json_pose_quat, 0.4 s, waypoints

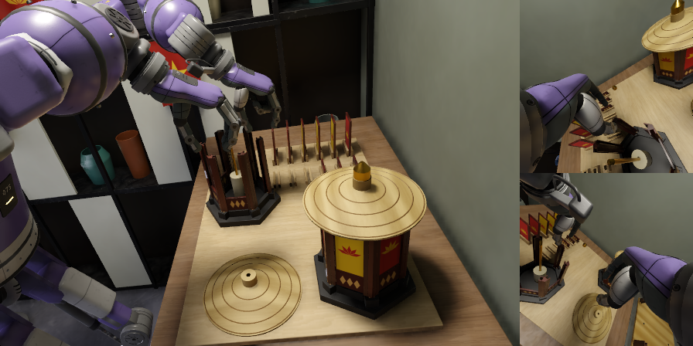R 461 -10 284, 0 0 -100, 99 17 0, 34, tips 15 22 124, 21 72 125, 4 71 125, -12 72 122. L 540 157 225, 0 0 -100, -100 -9 0, 24, tips 15 -19 124, 15 -74 126, 6 -43 74, -10 -40 66. Base. Camera 588 -561 564, -8 84 -54, 99 0 -15
{"right": {"position": [0.461, -0.010, 0.284], "rotation": [0.002, 0.644, 0.765, 0.000], "gripper": 0.034, "thumb": [0.015, 0.022, 0.124], "index": [0.021, 0.072, 0.125], "middle": [0.004, 0.071, 0.125], "ring": [-0.012, 0.072, 0.122]}, "left": {"position": [0.540, 0.157, 0.225], "rotation": [0.000, -0.737, 0.676, -0.003], "gripper": 0.024, "thumb": [0.015, -0.019, 0.124], "index": [0.015, -0.074, 0.126], "middle": [0.006, -0.043, 0.074], "ring": [-0.010, -0.040, 0.066]}, "base": [0.000, 0.000, 0.000]}

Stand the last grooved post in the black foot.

{"right": {"gripper": 0.035, "middle": [0.004, 0.072, 0.125]}, "left": {"position": [0.525, 0.202, 0.230], "rotation": [-0.018, -0.729, 0.684, -0.021], "gripper": 0.014, "thumb": [0.015, -0.027, 0.124], "index": [0.015, -0.065, 0.126]}}
